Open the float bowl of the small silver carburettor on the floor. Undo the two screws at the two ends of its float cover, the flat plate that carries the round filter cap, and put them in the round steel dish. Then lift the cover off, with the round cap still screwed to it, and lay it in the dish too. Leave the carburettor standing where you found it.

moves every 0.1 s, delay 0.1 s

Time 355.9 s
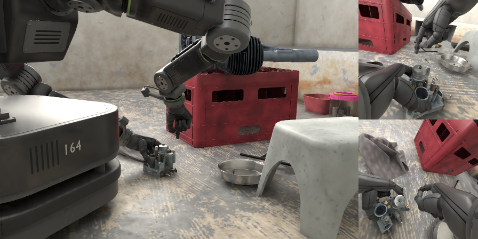C512 R498577529492598481539521590000t527563583i523593602m505533554r492531549l481532546e529495459 L486596529556567451433501425064t513495605i520418605m505419605r491464547l482465543e379536542

Rt488439519i493497501m501502507r500501504l501501503
Rt489450507i494497501l501500502
Rt492471498m500502504
Rt496484497l500500501
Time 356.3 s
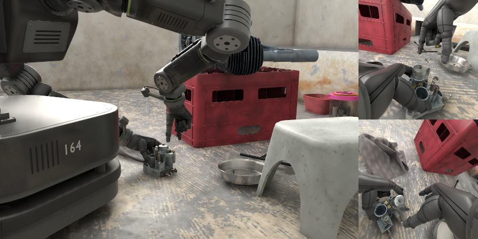C512 R498577529492598481539521590047t516502606i514588604m506535561r492532553l482532548e529495459 L486596529556567451433501425064t513495605i520418605m505419605r491464547l482465543e379536542

Rt498491497r500501501
R500500500t499501500i500497501r500501502l500501502
R500502499503502498500t499507498i499492500r500501502e500500500
R500504499506503497500t499512494i499488495
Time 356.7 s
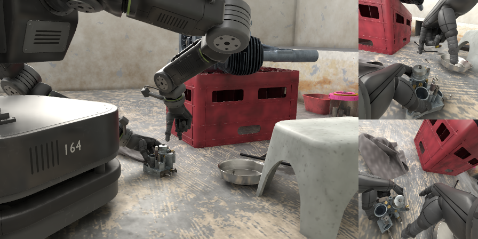C512 R498577529492598481540520590056t513493604i513587605m505536562r492533555l482532550e529495459 L486596529556567451433501425064t513495605i520418605m505419605r491464547l482465543e379536542

R499505499510505495500t500513488i500488490
R499506499511506494500t500511488i500489487
R499507499511507494500t501511492i501490491
R499506500510506495500t501511496i501490496
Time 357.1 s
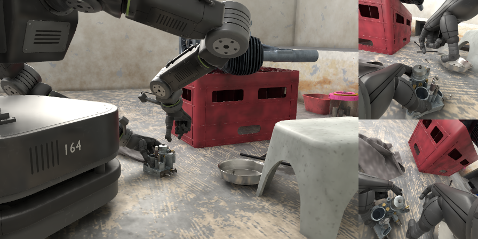C512 R499579529497600492546509589031t513509593i513570594m505536562r492534555l482533550e528498457 L486596529556567451433501425064t513495605i520418605m505419605r491464547l482465543e379536542

R500504500507504497500t501509498i501491499
Rt501511499i501488500
Ri501495500 Lt501467495m500522497
Ri501495500
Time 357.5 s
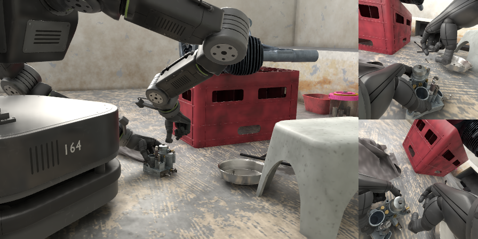C512 R499581529500600500550500587013t514521590i514557592m505536562r492534555l482533550e527501456 L486596529556567451433501425064t513495605i520418605m505419605r491464547l482465543e379536542

Rt500501501i500499500
Rt499497499i501493497m500500499r500500499l501500499
Rt500497500i500498500m500500501r500501500l501500500
Rt500501500i500499500m500500501
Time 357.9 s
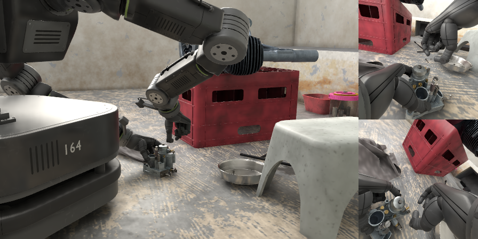C512 R499581529500600500550500587009t514523590i515553591m505536561r492534555l482533550e527501455 L486596529556567451434501425064t512495605i520418605m505419605r491464547l482465543e379536542

Rt501508498i501495498m500500499r500500499l500500499
Rt501503500i500501500m500501500r500499500l499500500
Rt501505498i501495498m500500499r500500499l500500499
Rt500498501i499503502m500500501r500500501l500500501
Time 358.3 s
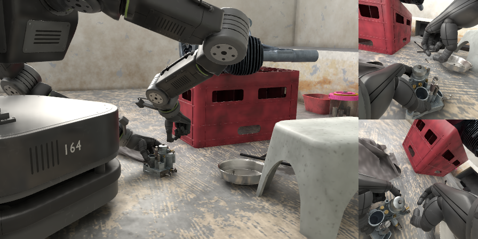C512 R499581529500600500550500587004t515527590i515551590m505537562r492533555l482533550e527501455 L486596529556567451434501425064t512495605i520418605m505419605r491464547l482465543e379536542

hold
hold
R499505499
R499511499 Lt503467495
R499516499
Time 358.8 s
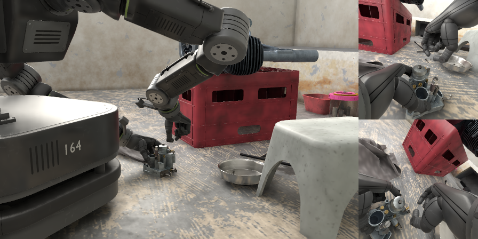C512 R499581529500600500550500587006t515526590i515553592m505536562r492534556l482533550e527501455 L486596529556567451434501425064t512495605i520418605m505419605r491464547l482465543e379536542

R500516499
R500513500
R500511500
R500508500
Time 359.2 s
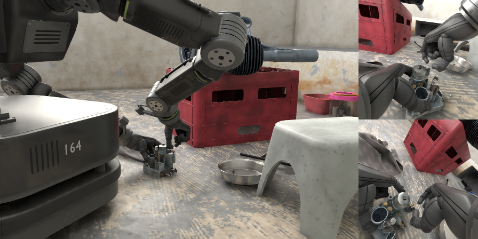C512 R499587529500600500550500587006t515526590i515553592m505536562r492534556l482533550e526504456 L486596529556567451433501425064t512495605i520418605m505419605r491464547l482465543e379536542

R500506500
hold
R500502500
hold
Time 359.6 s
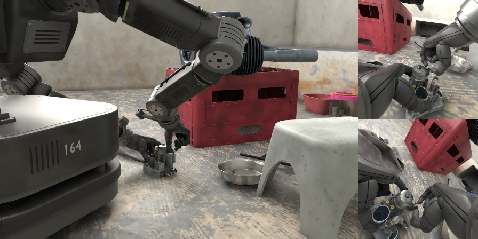C512 R499589529500600500550500587006t515526590i515553592m505536562r492534556l482533550e525506457 L486596529556567451433501425064t512495605i520418605m505419605r491464547l482465543e379536542

hold
hold
Rt500503500i501497500
Rt500505500i501495500
Ri501495500
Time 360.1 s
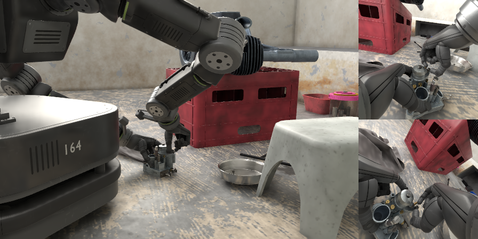C512 R499590529500600500550500587005t515527590i515552592m505536562r492534556l482533550e525506457 L486596529556567451433501425064t512495605i520418605m505419605r491464547l482465543e379536542

Rt500503500i500499500
Rt500502500
Rt500498499i500497498
Rt500500499i500495498m500500498r500500498l500500498
Rt500500499m500500497l501500498
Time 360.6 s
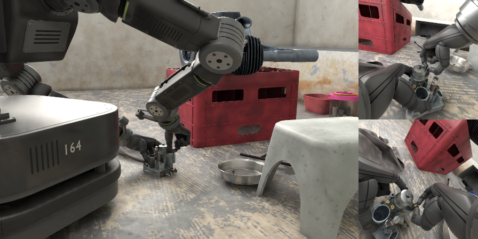C512 R499590529500600500550500587001t515530590i515550592m505536562r492534556l482533550e525506457 L486596529556567451434501425064t512495605i520418605m505419605r491464547l482465543e379536542

Rt500502499i501496498r500500497
Rm500500497l501500498
Ri500496499r500500498l500500498
Rm500500498r500500498l500500498
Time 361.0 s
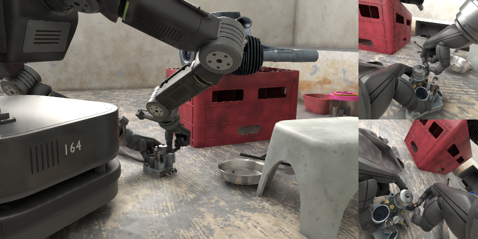C512 R499590529500600500550500587000t515530589i516547591m505536559r492534553l483533548e525506457 L486596529556567451434501425064t512495605i520419605m505419605r491464547l482465543e379536541

Rm500500498
Rt500502500m500501498r500501498l500501499
Rl500501499
hold
Ri501496499
